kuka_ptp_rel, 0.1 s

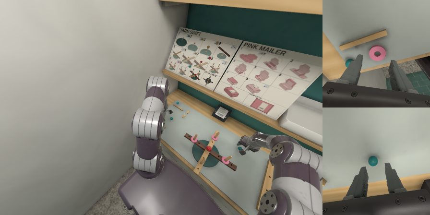R joints -5 49 29 63 -2 21 6, 609 -148 66, 30 1 -95, -1 100 0, 38. L joints 34 22 49 91 -19 24 135, 316 397 65, -13 8 -99, -49 -87 -1, 58. Torso joints 800. Base. Camera 0 56 813, 47 46 -75, 70 -72 0

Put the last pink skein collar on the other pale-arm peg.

R: PTP_REL {A1 -0.02, A2 -0.14, A3 1.12, A4 -1.14, A5 -0.02, A6 0.18, A7 0.04}
L: PTP_REL {A1 0.12, A2 2.38, A3 -0.96, A4 0.25, A5 -1.36, A6 -1.56, A7 1.36}
SET_torso({t1 1.9})
